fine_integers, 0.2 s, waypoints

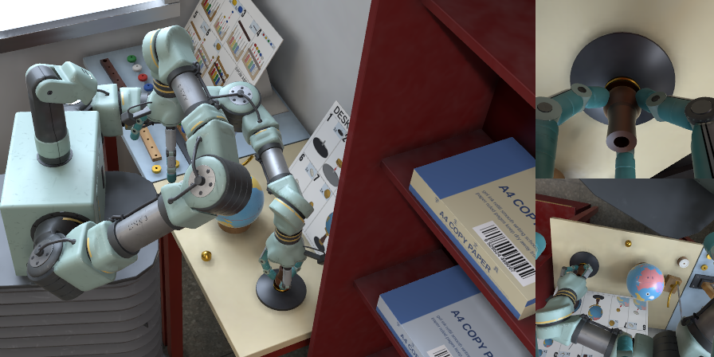R 251 6 427, 0 0 -100, 0 100 0, 142, tips 0 -82 147, 71 41 147, -71 41 147. L 499 -43 52, 0 0 -100, 1 -100 0, 27, tips 0 20 146, 20 -12 145, -18 -10 146. Base. Camera 243 -1192 1533, 12 70 -70, 99 -11 7
25073,556,42674,-46,-31392,-3,14210,0,-8182,14668,7071,4082,14673,-7072,4081,14673,49909,-4305,5176,-31409,-114,68,2676,0,1952,14578,2030,-1243,14533,-1832,-987,14576,0,0,0

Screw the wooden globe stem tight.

25134,547,42666,-49,-31398,1,14210,0,-8180,14669,7067,4079,14675,-7068,4079,14675,50081,-4088,5061,-27504,15160,104,1190,0,-332,13290,-638,529,12763,1068,493,12590,16,83,-8
